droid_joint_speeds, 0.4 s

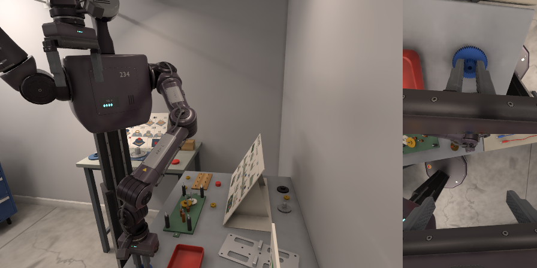R joints 170 31 -121 117 -80 65 125, 334 -138 605, 0 0 -100, 59 -81 0, 110. L joints 60 -10 -108 52 -63 -16 103, 406 -87 23, 0 1 -100, -76 -65 0, 17. Torso joints 937. Base. Camera 962 -231 622, -78 56 -30, 60 80 -5

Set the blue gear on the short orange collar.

[0.00, 0.00, 0.00, 0.00, 0.00, 0.00, 0.00, 0.00, 0.20, 0.19, 0.21, 0.51, -0.31, -0.09, 0.27, 1.00, 0.000, 0.000, 0.000, 0.000]
